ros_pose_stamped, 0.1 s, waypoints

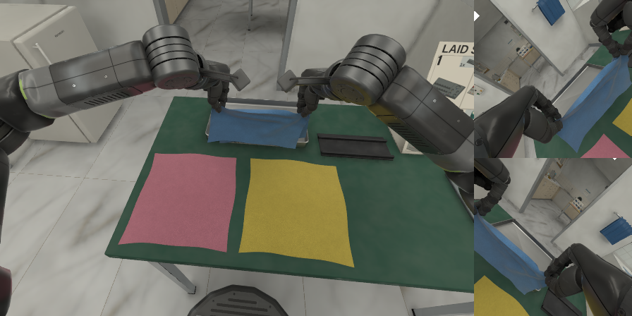R 525 -110 179, 18 0 -98, 97 16 17, 0, tips 16 36 123, 24 46 124, 6 44 123, -10 43 56, -22 42 51. L 529 94 180, 18 0 -98, -95 26 -17, 0, tips 18 -30 123, 22 -44 123, 5 -41 122, -10 -43 56, -22 -42 51. Base. Head 6 49. Camera 94 8 517, 62 6 -78, 10 -100 0
right_pose: {position: {x: 0.5248, y: -0.1097, z: 0.1790}, orientation: {x: 0.646, y: 0.758, z: 0.057, w: 0.068}}
right_gripper: {position: 0.0000}
right_thumb: {thumb_x: 0.0160, thumb_y: 0.0359, thumb_z: 0.1234}
right_index: {index_x: 0.0240, index_y: 0.0456, index_z: 0.1241}
right_middle: {middle_x: 0.0059, middle_y: 0.0439, middle_z: 0.1233}
right_ring: {ring_x: -0.0104, ring_y: 0.0433, ring_z: 0.0560}
right_little: {little_x: -0.0221, little_y: 0.0417, little_z: 0.0507}
left_pose: {position: {x: 0.5288, y: 0.0940, z: 0.1801}, orientation: {x: -0.607, y: 0.790, z: -0.055, w: 0.070}}
left_gripper: {position: 0.0000}
left_thumb: {thumb_x: 0.0177, thumb_y: -0.0300, thumb_z: 0.1234}
left_index: {index_x: 0.0221, index_y: -0.0436, index_z: 0.1232}
left_middle: {middle_x: 0.0054, middle_y: -0.0407, middle_z: 0.1219}
left_ring: {ring_x: -0.0104, ring_y: -0.0432, ring_z: 0.0556}
left_little: {little_x: -0.0221, little_y: -0.0419, little_z: 0.0506}
base: {forward: 0.0000, left: 0.0000, turn_left: 0.000}
head: {pan: 0.098, tilt: 0.850}

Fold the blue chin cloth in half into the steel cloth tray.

right_pose: {position: {x: 0.5099, y: -0.1112, z: 0.1590}, orientation: {x: 0.642, y: 0.760, z: 0.067, w: 0.079}}
right_thumb: {thumb_x: 0.0198, thumb_y: 0.0682, thumb_z: 0.1074}
right_index: {index_x: 0.0177, index_y: 0.0317, index_z: 0.1172}
right_middle: {middle_x: 0.0037, middle_y: 0.0311, middle_z: 0.1148}
right_ring: {ring_x: -0.0107, ring_y: 0.0428, ring_z: 0.0557}
right_little: {little_x: -0.0217, little_y: 0.0417, little_z: 0.0507}
left_pose: {position: {x: 0.5139, y: 0.0925, z: 0.1601}, orientation: {x: -0.606, y: 0.787, z: -0.072, w: 0.092}}
left_thumb: {thumb_x: 0.0187, thumb_y: -0.0610, thumb_z: 0.1103}
left_index: {index_x: 0.0178, index_y: -0.0308, index_z: 0.1160}
left_middle: {middle_x: 0.0038, middle_y: -0.0312, middle_z: 0.1152}
left_ring: {ring_x: -0.0106, ring_y: -0.0434, ring_z: 0.0555}
left_little: {little_x: -0.0213, little_y: -0.0416, little_z: 0.0516}
base: {forward: 0.0001, left: 0.0007, turn_left: 0.000}
head: {pan: 0.101, tilt: 0.849}
